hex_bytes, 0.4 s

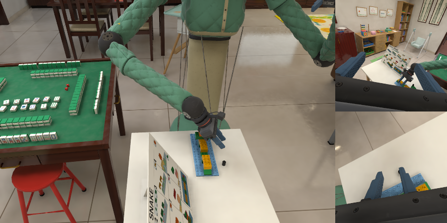R 226 748 744, 62 77 -14, -23 0 -97, 36. L 560 250 877, -68 15 -72, -71 11 70, 110. Camera 852, 0 62 79, 100 0 0

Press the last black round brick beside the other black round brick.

74C8F3AAB8EF7256CCACA7F97F7805800800800000
